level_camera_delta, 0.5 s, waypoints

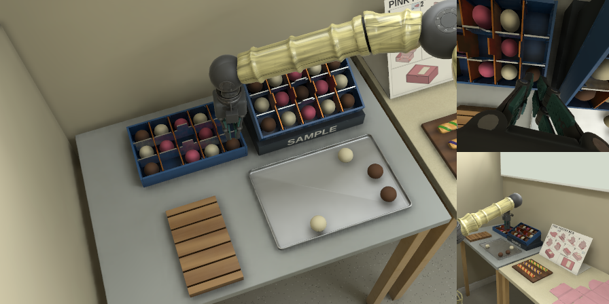R -56 1130 803, 0 100 2, 99 0 13, 11. Base. Camera 2100, -5 84 54, 100 6 0

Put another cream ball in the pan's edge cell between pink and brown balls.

R567472421500500500540 B500500500
